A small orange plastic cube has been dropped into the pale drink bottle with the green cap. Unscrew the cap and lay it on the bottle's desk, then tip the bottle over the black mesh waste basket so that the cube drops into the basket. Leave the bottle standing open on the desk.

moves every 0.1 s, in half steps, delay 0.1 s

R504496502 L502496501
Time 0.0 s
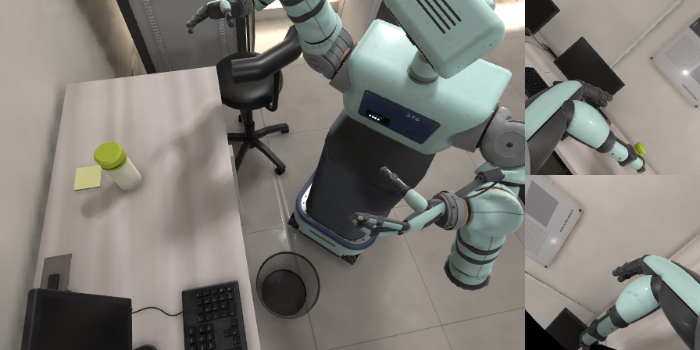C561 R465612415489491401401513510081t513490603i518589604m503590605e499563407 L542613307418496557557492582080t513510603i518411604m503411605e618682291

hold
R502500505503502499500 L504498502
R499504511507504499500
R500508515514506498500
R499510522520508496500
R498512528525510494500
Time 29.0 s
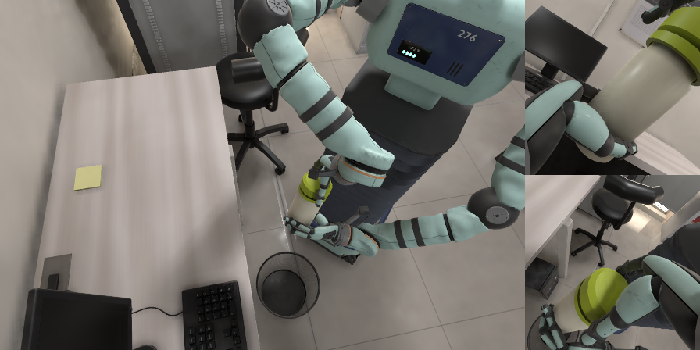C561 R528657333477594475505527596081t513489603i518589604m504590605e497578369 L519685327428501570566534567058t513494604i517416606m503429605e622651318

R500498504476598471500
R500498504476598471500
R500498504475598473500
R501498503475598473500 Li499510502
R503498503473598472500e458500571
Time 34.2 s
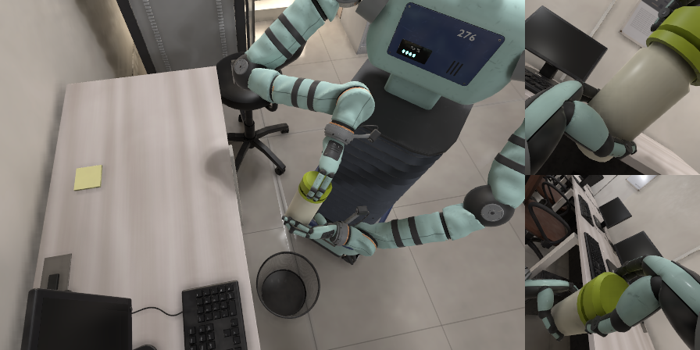C561 R529658333476594474464467413064t513502605i518577605m503579605e484635407 L518685328429498570565534568058t512493604i517415606m504429605e620652319

R503496508526398525500
R501498507528398526500e461366508
R499498506528398526500
R497496505528400526500
R495494502526402525500 Lt507467494i500511502m500509499
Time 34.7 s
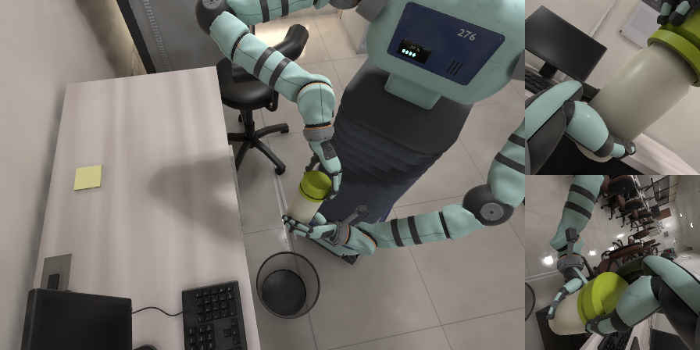C561 R528658335475593474558493419064t513502605i518577605m503579605e470599410 L518685328429498570565534568058t511493604i517415606m504429606e620651319

R494494499526404525500 L504496500
R496494498525406527500
R498494499527404528500t500533495i499475498m502486499
R497496501527400528500
R498496499526398530500
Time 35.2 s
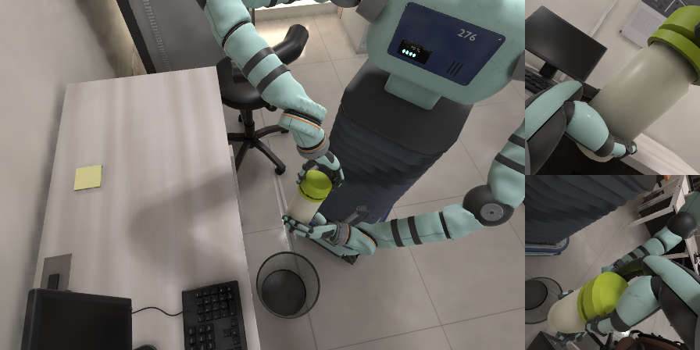C561 R527657335477593473596527509064t513502605i518578605m503579605e475580396 L518685328429498570565534568059t513493604i518415606m503429606e620651319

R499496497525400531500
R502494496525400531500
R502494496525400531500
R501496498525400531500
R502496496523400532500e567488441
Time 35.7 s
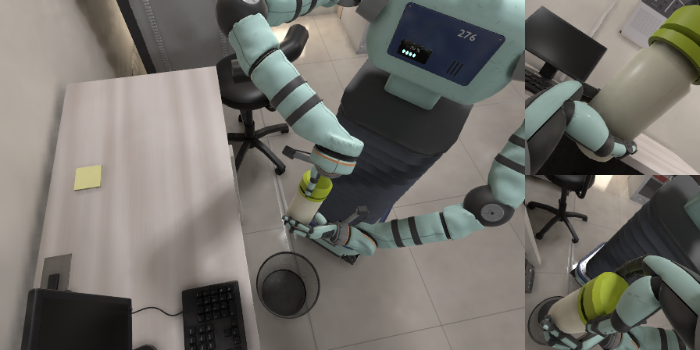C561 R526657334479594474537533587064t513502604i518577605m503579605e488580376 L518685328429498570565534568058t513493604i518415606m503429606e621651319

R502496496523398532500
R503496497523398531500
R505496498523400531500e550492468
R505496498523400531500
R505496498523398531500
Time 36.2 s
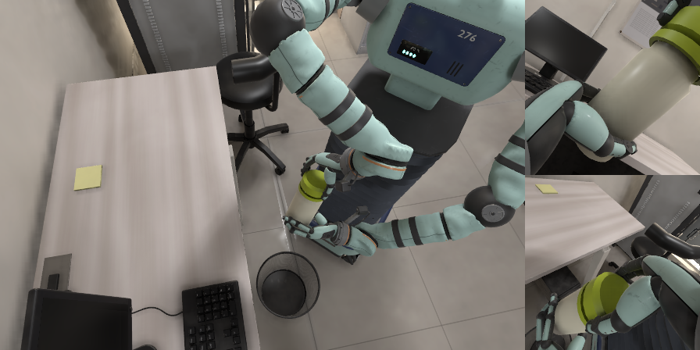C561 R526656333478594475451512586064t513502604i518577605m503579605e503577365 L518685328428498570565534568058t513493604i518415606m503429606e621652319

R505498498522398530500
R506498501522398528500
R505498503522400528500
R507498503522400528500
R507498503521408525500e439556538
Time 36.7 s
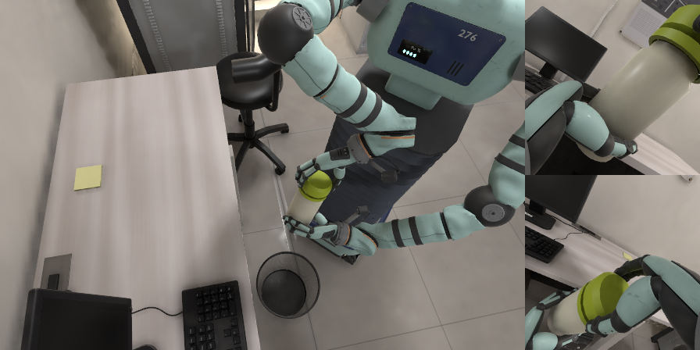C561 R527656332477594475403479508064t513502604i518577605m503579605e504580364 L518685328428498570565534568058t513493604i518415606m503429606e621651319

R505500504517424521500e435556545
R502496505509450513500
R504490506502478505500
R505490504
hold
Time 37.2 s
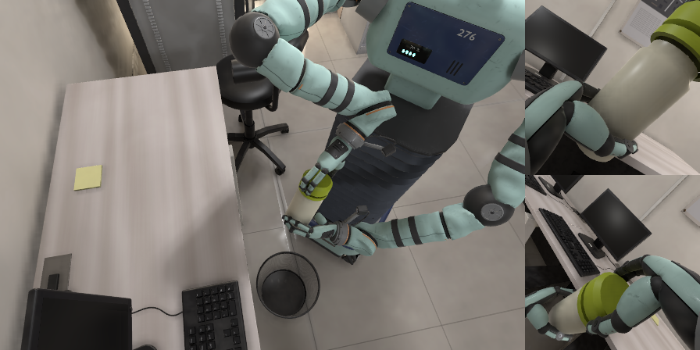C561 R528655333477594475426466442064t512502604i518577605m504579605e492588372 L518685328429498570565534568058t514493604i518415606m503429606e620651319

R504496502 Lt502466494m500508499
hold
Rt503534496
R501492503500504500500
R505486504497512497500
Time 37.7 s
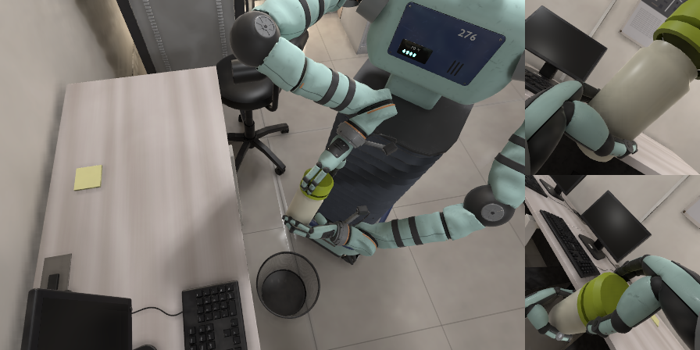C561 R529655333477594474426466442064t512502604i518577605m504579605e492588372 L518685328429498570565534568058t513493605i517415606m503429606e620651319

R506480507494526493500
R505474509490542489500
R505474509485560484500
R500476509483576479500
R495482506480586476500
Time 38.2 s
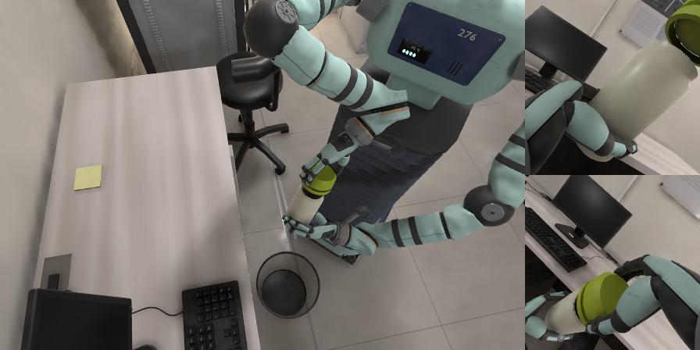C561 R529651335478594474411469465064t512502604i518577605m504579605e501577366 L518685328429498570565534568058t513493605i517415606m503429606e620651319

R489490504479592475500e518476495
R487496505479594475500
R485498504477594474500
R486496502477594474500
R487496505479594475500
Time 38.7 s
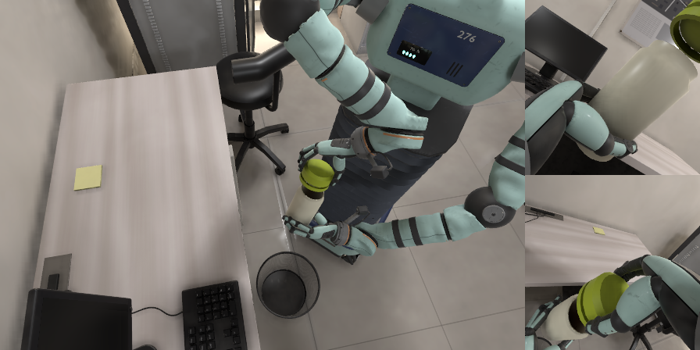C561 R527648336477594474413492549064t512501604i518577605m504579605e505569365 L518685328429498570565534568058t513493605i517415606m503429606e621652319

R487496505479592475500
R485496504477592474500
R485496504477592474500
R485498504477592474500
R487498505477592474500
